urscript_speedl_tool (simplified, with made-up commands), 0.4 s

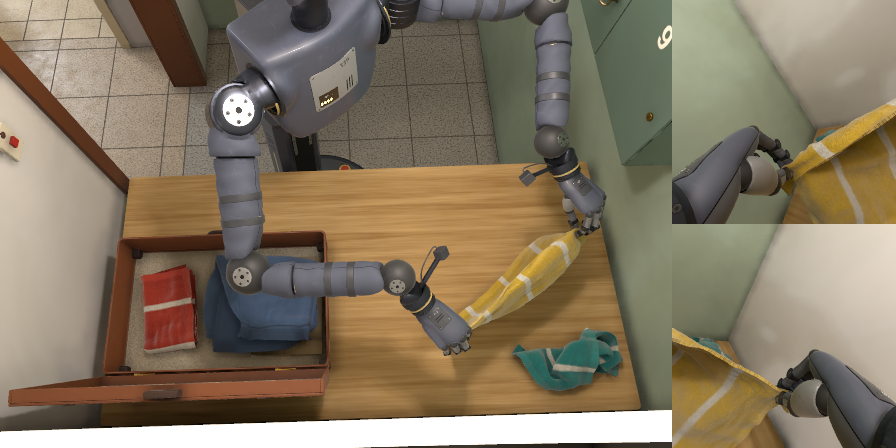R 251 1156 171, 38 91 -18, 60 -39 -70, 0, tips 14 44 124, 22 53 126, 3 50 126, -12 47 122, -28 49 109. L 541 1157 422, 18 91 -37, -60 40 69, 0, tips 16 -45 124, 23 -58 126, 10 -60 128, -12 -49 122, -27 -51 110. Base. Camera 1402, -2 94 35, 100 2 0

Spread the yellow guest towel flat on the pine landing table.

right: speedl(in_tool([-0.007, -0.090, 0.033, 0.01, 0.01, 0.00]), a=5)
right: rq_move(255)
right: set_thumb([0.000, 0.000, 0.000])
right: set_index([0.000, 0.000, 0.000])
right: set_middle([0.000, 0.000, 0.000])
right: set_ring([0.000, 0.000, 0.000])
right: set_little([0.000, 0.000, 0.000])
left: speedl(in_tool([-0.004, 0.090, 0.032, -0.01, 0.00, 0.00]), a=5)
left: rq_move(255)
left: set_thumb([0.000, 0.000, 0.000])
left: set_index([0.000, 0.000, 0.000])
left: set_middle([0.000, 0.000, 0.000])
left: set_ring([0.000, 0.000, 0.000])
left: set_little([0.000, 0.000, 0.000])
set_base([0.000, 0.000, 0.000])
